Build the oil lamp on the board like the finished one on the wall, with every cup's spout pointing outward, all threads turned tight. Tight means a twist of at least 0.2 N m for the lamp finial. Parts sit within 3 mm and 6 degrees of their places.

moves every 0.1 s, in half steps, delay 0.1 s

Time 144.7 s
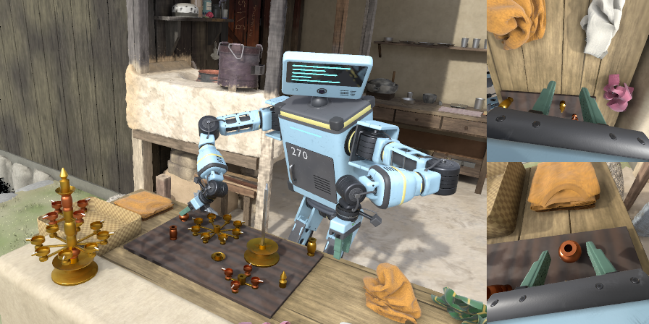C520 R443711653434568534546500589063e466624691 L583669511500600500433500425043e656609532

R483536508e505532509
R489522505
R496512502
hold
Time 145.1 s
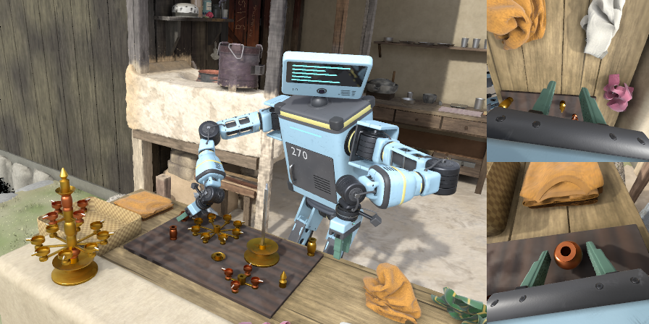C520 R440718654435568534546500589063e467630693 L583669511500600500433500425043e656609532

hold
R500500500500500500460
R500500500500500500460
R500500500500500500460
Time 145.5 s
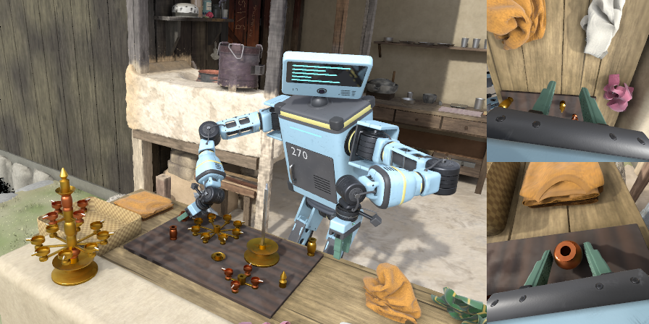C520 R440718654435568534546500589048e467631693 L583669511500600500433500425043e656609532

R500500500500500500490
R500498500500500500490
R500492498500500500490
R501482492500496500500
R508462469500488500500
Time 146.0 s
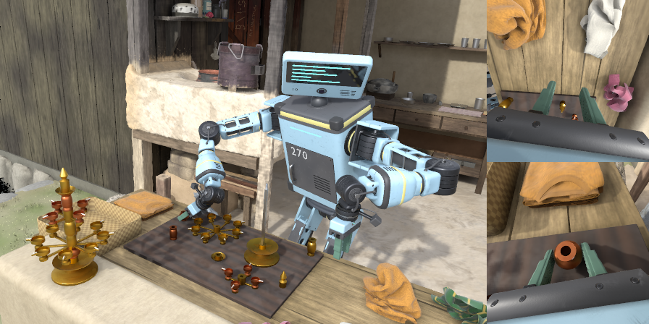C520 R440717654435568533546500589047e467630693 L582669511500600500433500425043e656609532

R515448446500478500500
R523442423500470502500
R527442412500466502500
R531442410500464500500e504462463
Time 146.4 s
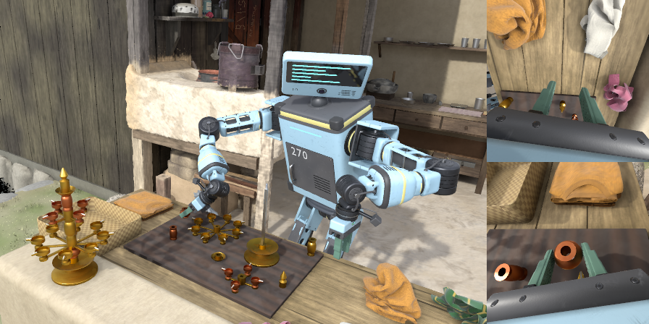C520 R443706640429568521529500596047e466625690 L583669511500600500433500425043e656609532

R536442413500462500500e504458465
R542440418500462500500e506460469
R547436424500462500500e507460475
R550430435500462500500e506456483
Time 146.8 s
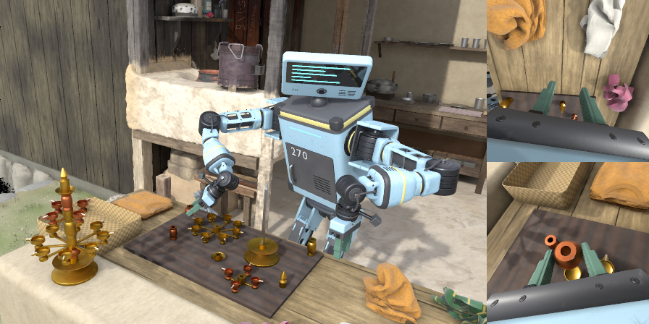C520 R451693622427568500500500600047e467616682 L582669511500600500433500425043e656609532

R556428447500462500500e503452492
R559422454498462500500e503448496
R562420460500464500500
R562418462500464500500
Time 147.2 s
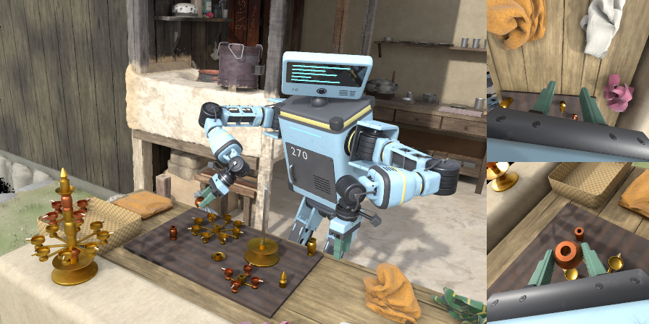C520 R464677610430568479471500596047e468606680 L582669511500600500433500425043e656609532

R564418462500462500500
R564420462500462500500
R564420462500462500500
R564420462500462500500e514444502
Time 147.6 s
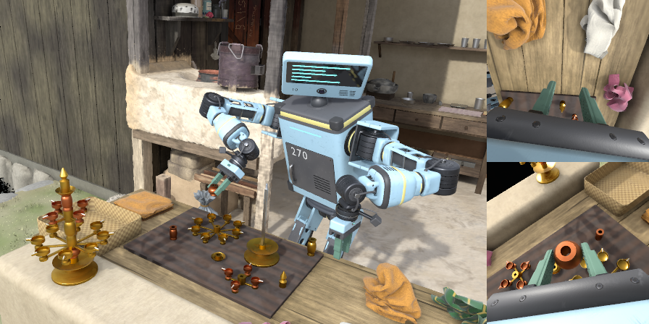C520 R478659601439568460445500584047e469595681 L583669511500600500433500425043e656609532

R566418462498462500500
R566418464498464500500
R566422466500464500500
R572432467500462500500
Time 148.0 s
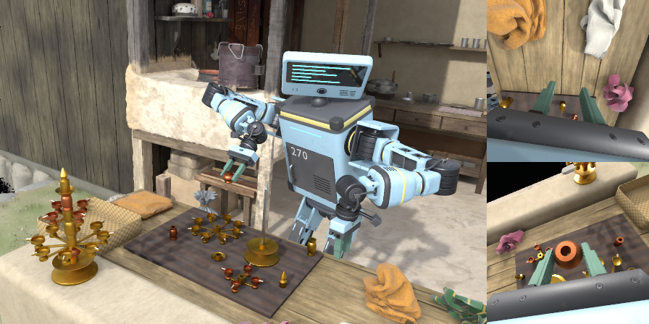C520 R492641593453568444424500565047e472583681 L583669511500600500433500425043e656609532

R579448468500462500500
R591476473500462500500
R600500478498464500500
R597516484498466500500
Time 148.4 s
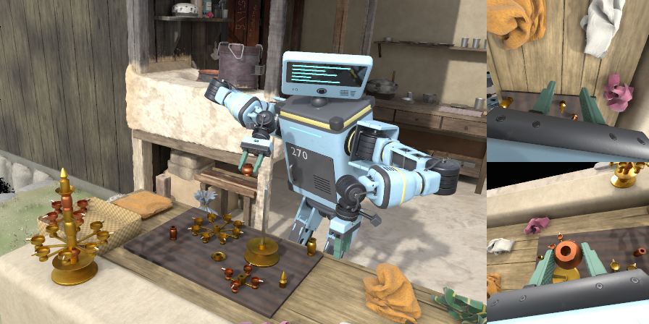C520 R511633586471568433408500540047e476578678 L583669511500600500433500425043e656609532

R583518488500470500500e518504464
R553516491500482500500e513506472
R524512497500492500500e503508488
R508506499e500504496
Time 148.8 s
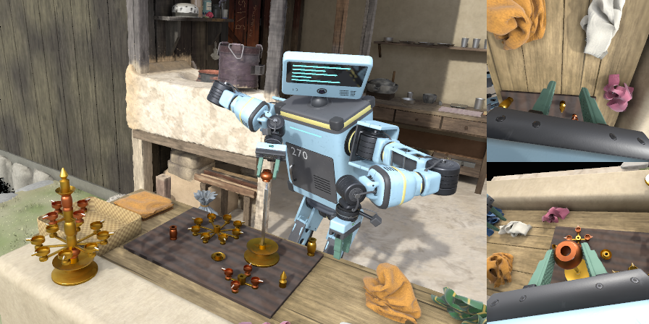C520 R526637583483568429403500523047e479579670 L583669511500600500433500425043e656609532

Re500498500
hold
hold
hold
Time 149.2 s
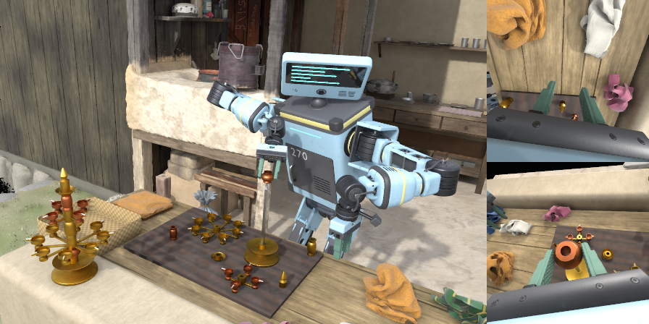C520 R527637583484568428402500522047e479580670 L582669511500600500433500425043e656610532

hold
R498502502
R498506502
R500508500
R500508500
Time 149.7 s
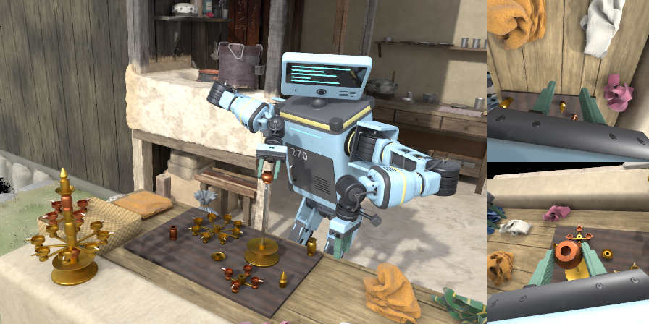C520 R526638583483568429403500522047e479580670 L583669511500600500433500425043e656610532

R500510502
R500510502
R500510500
R500510500
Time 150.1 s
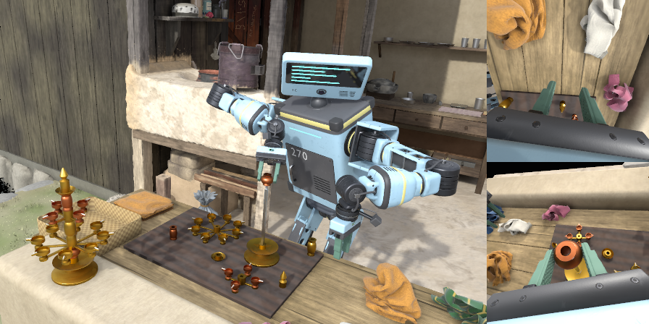C520 R526640583483568428403500522047e479582669 L583669511500600500433500425043e656610532

R500510500
R500508502
R502508502
R502510500
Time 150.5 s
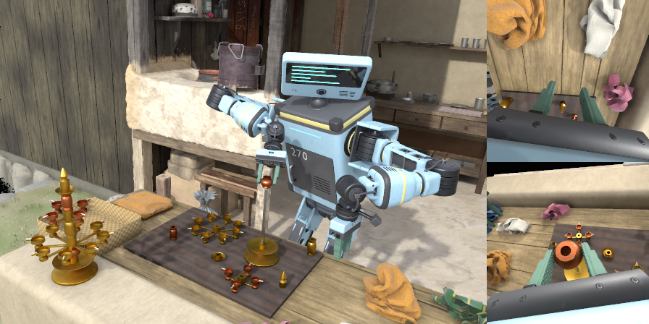C520 R526643583483568429403500522047e478583668 L583669511500600500433500425043e656610532

R500510500
R500508500
R500506502
hold
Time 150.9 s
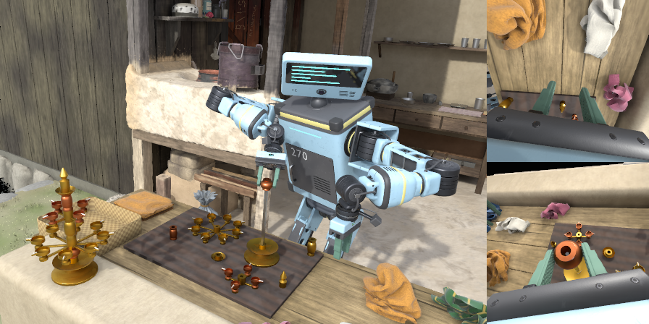C520 R526645583483568429403500522047e478585668 L583669511500600500433500425043e656610532

hold
hold
R500514500
R500534500
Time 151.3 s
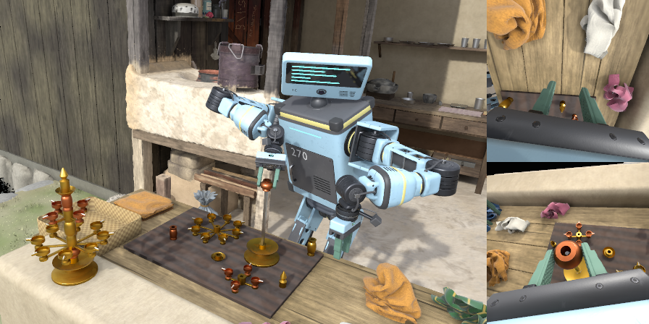C520 R526646583483568428403500522047e478585668 L583669511500600500433500425043e656610532

R500564500
R500588500
R500602502
R500604502
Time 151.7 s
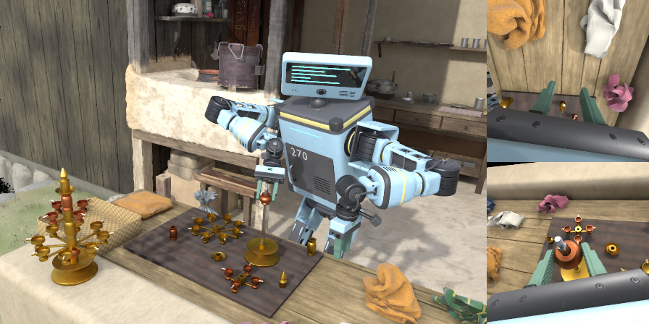C520 R526662583483568429403500522047e477595664 L583669511500600500433500425043e656610532

R502604502
R502604502
R500604500
R500598500
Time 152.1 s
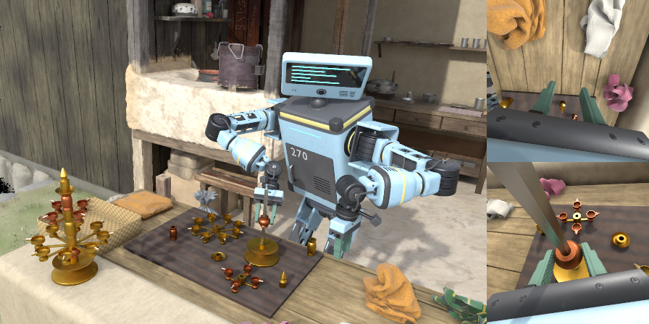C520 R526686583483568429403500522047e477613660 L583669511500600500433500425043e656610532

R500578502
R500556502
R500532502
R502512502
